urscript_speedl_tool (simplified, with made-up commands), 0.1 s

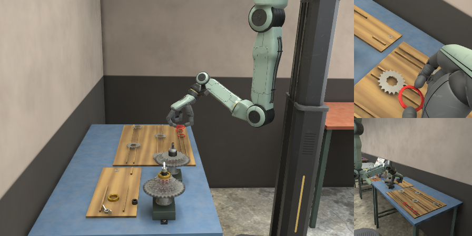R 30 535 1550, 2 98 -20, -98 -1 -18, 22, tips 22 28 129, 23 85 131, 8 53 81, -13 50 71. Base. Camera 678, 1 30 95, 100 -2 0

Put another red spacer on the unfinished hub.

speedl(in_tool([0.211, 0.073, -0.030, 0.01, -0.02, -0.20]), a=5)
rq_move(239)
set_thumb([0.000, 0.000, 0.000])
set_index([0.000, 0.000, 0.000])
set_middle([0.000, 0.000, -0.010])
set_ring([0.000, 0.000, 0.000])
set_base([0.000, 0.000, 0.00])
